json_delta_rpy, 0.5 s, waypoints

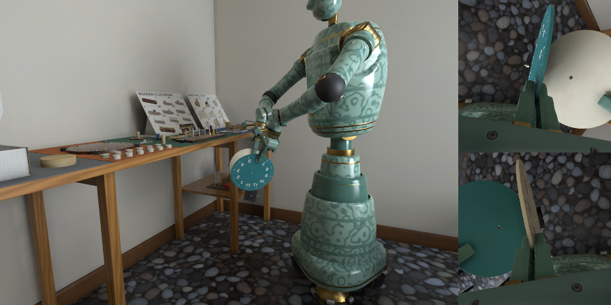R 418 -61 745, 31 34 -89, 1 -94 -35, 3. L 419 78 741, 32 -33 -89, 0 -94 35, 3. Base. Camera 693 1308 983, -11 -98 -17, -99 11 -2

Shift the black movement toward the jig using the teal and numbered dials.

{"right": {"position": {"x": 38.6, "y": -3.7, "z": 195.2}, "rotation": {"roll": 0.9, "pitch": -0.6, "yaw": 2.7}, "grip": 0.00}, "left": {"position": {"x": 39.0, "y": -5.3, "z": 198.2}, "rotation": {"roll": -1.4, "pitch": -0.6, "yaw": -1.6}, "grip": 0.00}, "base": {"forward": -0.1, "left": 0.0, "turn_left": 0.0}}
